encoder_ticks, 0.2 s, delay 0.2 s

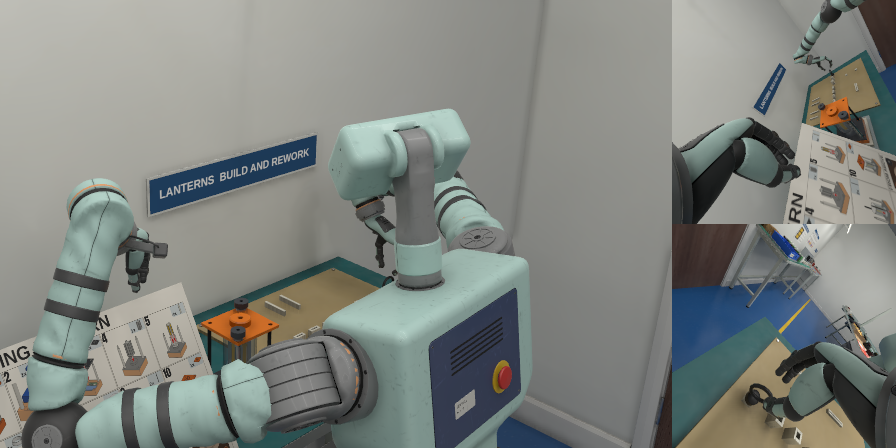R joints 90 68 -108 42 -116 138 -62, 476 -535 83, 0 0 -100, -100 6 0, 30, tips 13 18 104, 20 61 105, 5 61 105. L joints 60 52 8 123 139 -132 59, 426 198 324, 10 -14 -99, -58 80 -17, 9, tips 13 -29 105, 18 -50 105, 4 -50 106. Torso joints 201. Base. Camera -573 1013 957, 57 -73 -39, -78 -63 5
3076,2816,819,2529,729,3623,1337,30,13,18,104,20,61,105,5,61,105,2736,2639,2143,3443,3628,546,2723,9,13,-29,105,18,-50,105,4,-50,106,201,0,0,2048

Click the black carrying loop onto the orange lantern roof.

3046,2804,839,2521,741,3593,1356,30,13,18,104,20,60,105,5,61,105,2736,2639,2143,3442,3628,546,2723,8,13,-29,105,18,-50,105,4,-50,106,201,0,0,2048
